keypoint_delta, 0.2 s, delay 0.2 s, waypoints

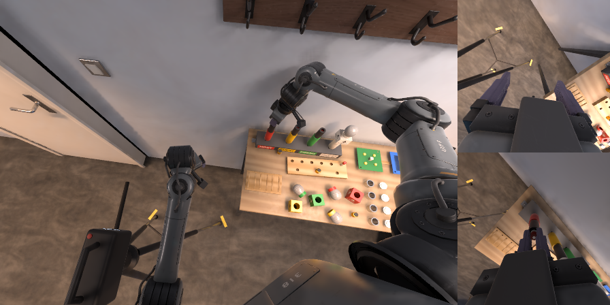R 203 745 436, -10 99 8, 66 0 75, 13. L -150 726 206, -6 99 10, 85 0 53, 94. Base. Camera 966, 0 93 36, 100 0 0

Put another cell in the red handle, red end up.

R501506500493499491507499508 L500500502501501496500499496 B500500500
